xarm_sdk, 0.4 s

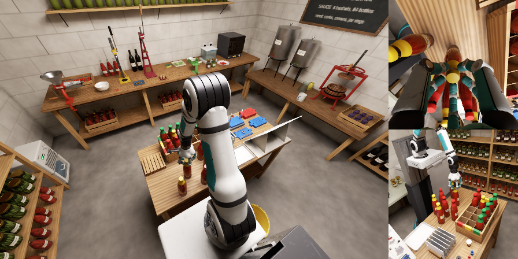R 475 -46 215, 0 0 -100, 30 -95 -1, 39, tips 0 -27 147, 26 -8 147, 16 22 147, -16 22 147, -26 -9 147. Base. Camera 14 148 1010, 61 -33 -72, -47 -88 0
arm.set_servo_cartesian([474.5, -45.7, 215.2, -179.7, 0.2, 17.4])
arm.set_gripper_position(207)
arm.move_thumb(0.0, -27.5, 146.8)
arm.move_index(26.0, -8.4, 146.7)
arm.move_middle(15.8, 22.2, 146.9)
arm.move_ring(-16.2, 21.7, 147.1)
arm.move_little(-25.8, -8.8, 147.0)
base.move(0.0, 0.0, 0.0)

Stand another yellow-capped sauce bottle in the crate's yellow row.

arm.set_servo_cartesian([473.7, -45.4, 208.9, -179.8, 0.0, 17.4])
arm.set_gripper_position(61)
arm.move_thumb(0.0, -18.8, 146.8)
arm.move_index(17.9, -5.2, 146.8)
arm.move_middle(9.9, 14.1, 147.0)
arm.move_ring(-9.7, 13.6, 147.2)
arm.move_little(-16.7, -5.6, 147.1)
